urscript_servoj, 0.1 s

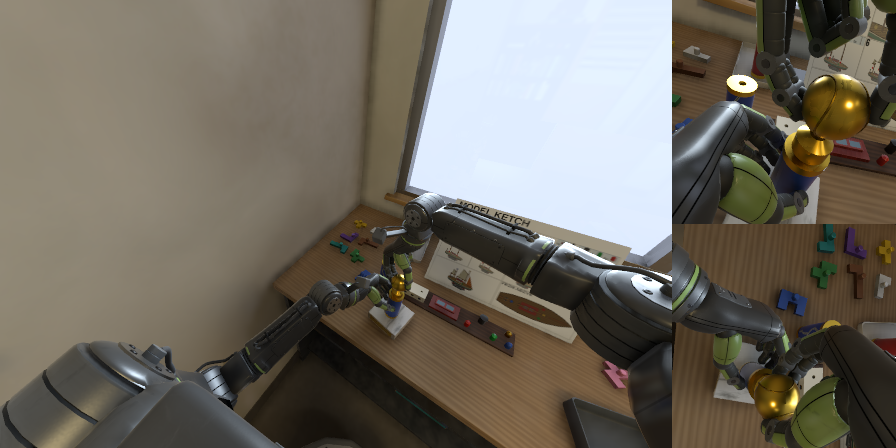R joints 88 0 -97 63 89 -75 12, 501 55 184, -30 -37 -88, 56 67 -48, 36, tips 14 19 124, 24 70 125, 6 69 125, -10 42 57, -22 41 52. L joints 6 18 -20 103 34 -42 48, 499 62 93, 16 -78 -61, -98 -20 -1, 33, tips 16 -21 124, 22 -70 126, 4 -68 125, -12 -63 122, -27 -66 109. Torso joints 460. Base. Head 27 39. Camera 99 39 680, 69 35 -64, 45 -89 0
servoj([1.5307, 0.0061, -1.6930, 1.0915, 1.5525, -1.3004, 0.2142]) # right
rq_move(161) # right
set_thumb([0.014, 0.019, 0.124]) # right
set_index([0.024, 0.070, 0.125]) # right
set_middle([0.006, 0.069, 0.125]) # right
set_ring([-0.010, 0.042, 0.057]) # right
set_little([-0.022, 0.041, 0.052]) # right
servoj([0.1057, 0.3082, -0.3480, 1.7964, 0.6001, -0.7335, 0.8306]) # left
rq_move(168) # left
set_thumb([0.016, -0.021, 0.124]) # left
set_index([0.022, -0.070, 0.126]) # left
set_middle([0.004, -0.068, 0.125]) # left
set_ring([-0.012, -0.063, 0.122]) # left
set_little([-0.027, -0.066, 0.109]) # left
set_torso([0.460])
set_base([0.000, 0.000, 0.0000])
set_head([0.4706, 0.6868])

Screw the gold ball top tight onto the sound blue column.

servoj([1.5338, 0.0141, -1.6976, 1.1116, 1.5303, -1.3070, 0.3965]) # right
rq_move(200) # right
set_thumb([0.019, 0.038, 0.120]) # right
set_index([0.023, 0.062, 0.123]) # right
set_middle([0.006, 0.060, 0.123]) # right
set_ring([-0.010, 0.043, 0.056]) # right
set_little([-0.021, 0.041, 0.051]) # right
servoj([0.1047, 0.3065, -0.3504, 1.7895, 0.5990, -0.7317, 0.8282]) # left
rq_move(207) # left
set_thumb([0.016, -0.043, 0.119]) # left
set_index([0.020, -0.055, 0.122]) # left
set_middle([0.005, -0.063, 0.123]) # left
set_base([0.000, 0.000, 0.0002])
set_head([0.4682, 0.6874])
